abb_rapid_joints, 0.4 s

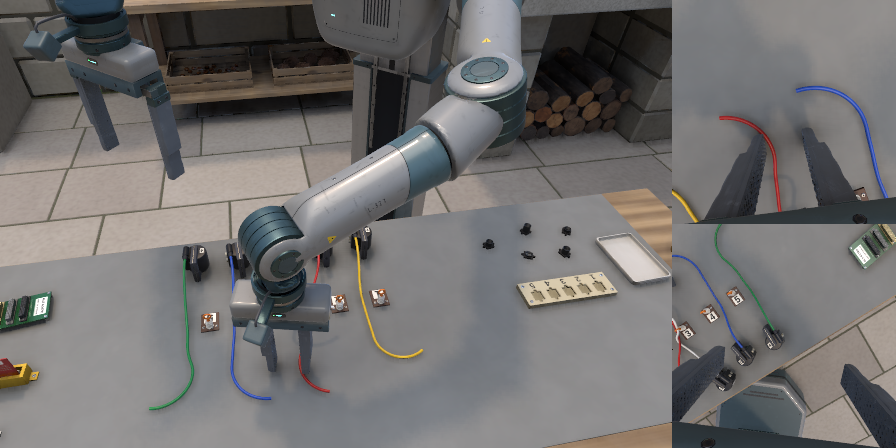R joints 94 11 -79 65 -92 103 -126, 721 -40 1093, 0 0 -100, 0 -100 0, 128. L joints 83 24 -101 54 93 -75 -122, 773 247 842, -1 0 -100, 46 -89 0, 40. Torso joints 729. Camera 1080 514 1498, -63 -38 -68, -52 85 1
T_ROB_R: MoveAbsJ [94.3,10.7,-78.8,64.5,-91.5,102.6,-126.0], vmax, fine, tool0;
T_ROB_R: g_MoveTo 128.0;
T_ROB_L: MoveAbsJ [83.1,23.8,-100.9,54.1,92.8,-75.3,-122.1], vmax, fine, tool0;
T_ROB_L: g_MoveTo 40.2;
Set_torso [728.6];

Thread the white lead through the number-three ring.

T_ROB_R: MoveAbsJ [94.3,10.8,-78.8,64.6,-91.5,102.6,-126.0], vmax, fine, tool0;
T_ROB_L: MoveAbsJ [83.9,24.2,-100.8,55.1,92.7,-76.0,-121.1], vmax, fine, tool0;
